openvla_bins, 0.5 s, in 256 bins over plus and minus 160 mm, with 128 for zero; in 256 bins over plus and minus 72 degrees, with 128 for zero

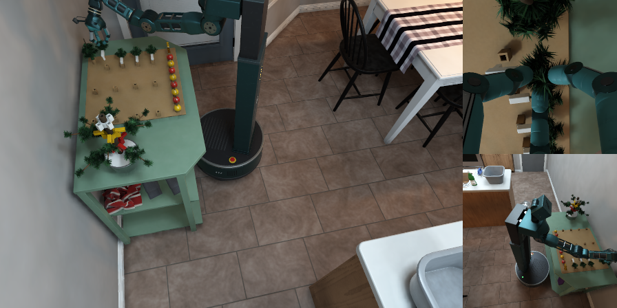R -701 -601 1642, -12 55 83, 41 -73 54, 19, tips 0 -17 152, 16 9 150, -15 8 151. Base. Camera 2048, 2 -53 -85

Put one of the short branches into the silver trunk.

129 111 100 128 128 128 7 128 129 128 128 127 128 128 128 128 128 128 128
